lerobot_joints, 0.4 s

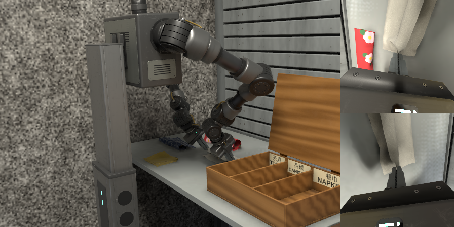R joints 64 12 -136 102 -21 -68 66, 415 -99 44, 57 10 -81, 82 1 57, 2. L joints 61 22 -132 102 -4 -65 43, 433 140 41, 57 -10 -82, -82 -1 -57, 2. Torso joints 930. Base. Camera -636 -1492 639, 46 86 -21, 87 -48 -6
{"right_j1.pos": 63.8, "right_j2.pos": 11.7, "right_j3.pos": -136.0, "right_j4.pos": 102.3, "right_j5.pos": -20.8, "right_j6.pos": -68.1, "right_j7.pos": 65.9, "right_grip.pos": 1, "left_j1.pos": 60.6, "left_j2.pos": 22.2, "left_j3.pos": -132.2, "left_j4.pos": 102.4, "left_j5.pos": -4.0, "left_j6.pos": -64.9, "left_j7.pos": 42.9, "left_grip.pos": 2, "t1.pos": 930.1, "forward.pos": 0.0, "left.pos": 0.0, "turn_left.pos": 0.0}

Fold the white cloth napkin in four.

{"right_j1.pos": 63.4, "right_j2.pos": 11.5, "right_j3.pos": -136.2, "right_j4.pos": 102.5, "right_j5.pos": -20.6, "right_j6.pos": -68.8, "right_j7.pos": 65.9, "right_grip.pos": 0, "left_j1.pos": 60.4, "left_j2.pos": 22.0, "left_j3.pos": -132.6, "left_j4.pos": 102.6, "left_j5.pos": -3.4, "left_j6.pos": -65.6, "left_j7.pos": 42.8, "left_grip.pos": 0, "t1.pos": 930.0, "forward.pos": 0.0, "left.pos": 0.0, "turn_left.pos": 0.0}
